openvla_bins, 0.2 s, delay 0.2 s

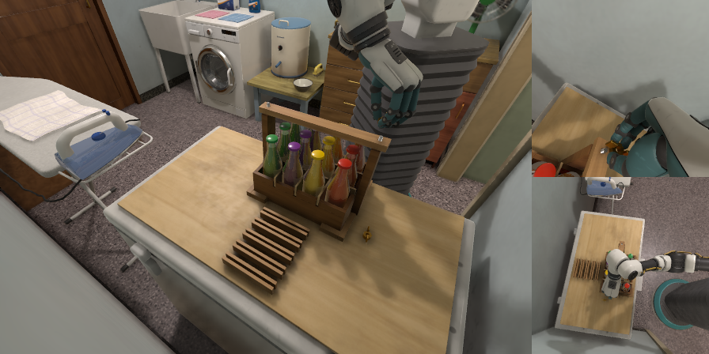R 234 -120 508, 3 72 70, 76 44 -48, 11, tips 15 34 124, 21 58 125, 4 60 126, -13 53 122, -28 56 109. Base. Camera 1425, -3 -71 -70

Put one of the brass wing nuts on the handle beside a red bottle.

127 132 127 128 128 128 0 128 128 128 128 128 128 128 128 128 128 128 128 128 128 128 129 127 128
